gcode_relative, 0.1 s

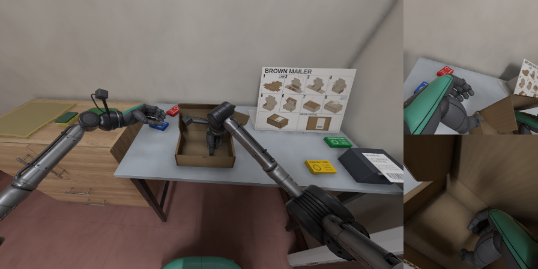R 526 -39 25, -29 1 -96, 96 0 -29, 42, tips 15 19 124, 21 75 125, 4 75 125, -13 76 122, -27 78 109. L 584 159 147, 1 -90 -43, -100 -2 0, 41, tips 15 -19 124, 21 -75 125, 4 -76 125, -12 -76 121, -27 -78 110. Base. Head 0 34. Camera 155 0 469, 73 0 -69, 0 -100 0

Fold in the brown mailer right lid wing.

T1 G91 G1 X0.0 Y0.0 Z0.0 A0.0 B0.0 C0.0 S46.0
T2 G91 G1 X-2.5 Y2.2 Z0.7 A3.7 B-0.2 C0.3 S50.8
